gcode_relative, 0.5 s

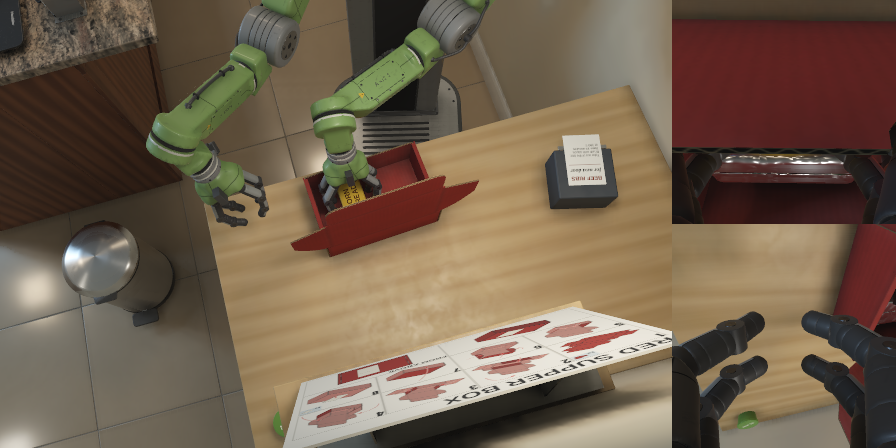R 531 -322 131, 21 33 -92, -36 90 25, 25, tips 18 -21 147, 18 20 146, -18 21 147, -18 -21 146. L 475 -116 25, 32 10 -94, -31 95 0, 66, tips 19 40 147, 18 -41 147, -18 -40 147, -18 39 147. Base. Camera 903 -55 1253, -29 -8 -95, -1 100 -8

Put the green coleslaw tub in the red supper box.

T1 G91 G1 X-3.8 Y3.3 Z0.2 A-1.9 B-1.3 C-4.7 S24.7
T2 G91 G1 X-16.9 Y20.5 Z97.7 A-0.3 B1.5 C-1.6 S64.6
T2 M100 (index) 0.0 3.2 -0.2
